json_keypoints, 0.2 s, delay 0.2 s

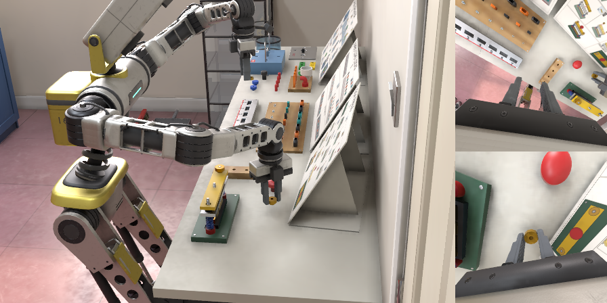R 488 -41 43, 0 0 -100, 82 58 0, 26. L 369 291 289, 0 0 -100, 35 -94 0, 39. Base. Camera 709 -1606 986, -19 87 -45, 98 19 -5
{"right": {"points": [487.8, -41.0, 162.9, 469.5, -54.2, 42.8, 507.2, -27.6, 43.0]}, "left": {"points": [368.7, 291.4, 409.3, 379.4, 263.5, 289.4, 358.7, 318.9, 289.2]}, "base": [0.0, 0.0, 0.000]}

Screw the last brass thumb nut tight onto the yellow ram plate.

{"right": {"points": [443.9, -84.1, 206.9, 439.3, -92.9, 86.9, 449.0, -75.3, 86.9]}, "left": {"points": [368.6, 291.3, 409.4, 379.4, 263.4, 289.5, 358.6, 318.8, 289.3]}, "base": [0.1, 0.0, 0.000]}
